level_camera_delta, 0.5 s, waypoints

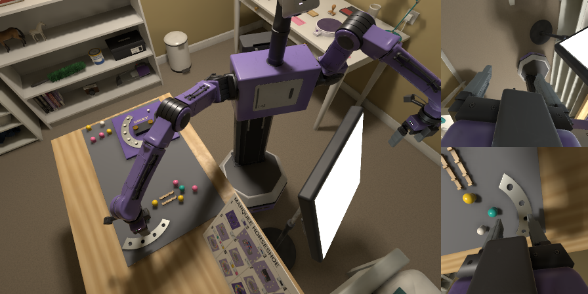R -328 968 290, 0 100 1, 41 0 -91, 53. L 657 754 531, 0 100 0, -98 0 -19, 94. Base. Camera 1060, -2 83 56, 100 3 0

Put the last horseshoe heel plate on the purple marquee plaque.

R504535471499487500500 L500500500 B500500500
